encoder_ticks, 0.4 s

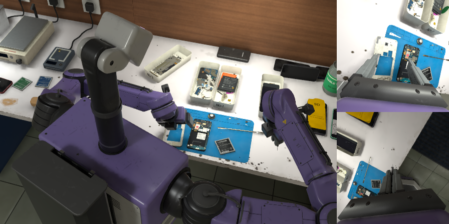R joints 87 70 102 123 43 112 48, 473 -272 171, 27 -6 -96, -52 -85 -9, 7. L joints 56 36 105 128 -6 122 68, 429 66 54, 47 0 -88, 43 -88 22, 82. Torso joints 614. Base. Camera -346 -445 1165, 54 39 -75, 58 -81 0
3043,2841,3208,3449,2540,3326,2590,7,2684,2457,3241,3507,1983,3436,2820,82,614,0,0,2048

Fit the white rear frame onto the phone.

3031,3087,3201,3543,2637,3048,2234,0,2795,2413,3144,3460,1975,3570,2761,89,614,0,0,2048
